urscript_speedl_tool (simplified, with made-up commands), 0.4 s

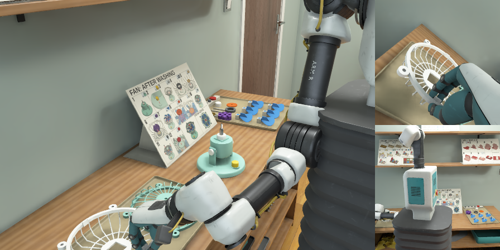R -101 538 564, -15 99 9, -85 -17 50, 6, tips 15 37 124, 23 57 125, 6 57 126, -10 42 56, -22 41 51. Base. Camera 627, -1 41 91, 100 2 0

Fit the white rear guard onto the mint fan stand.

speedl(in_tool([0.001, -0.002, -0.027, -0.03, 0.09, -0.48]), a=5)
rq_move(255)
set_thumb([-0.002, -0.002, 0.000])
set_index([0.000, 0.000, 0.000])
set_middle([0.000, 0.000, 0.000])
set_ring([0.000, 0.000, 0.000])
set_little([0.000, 0.000, 0.000])
set_base([0.000, 0.000, 0.000])
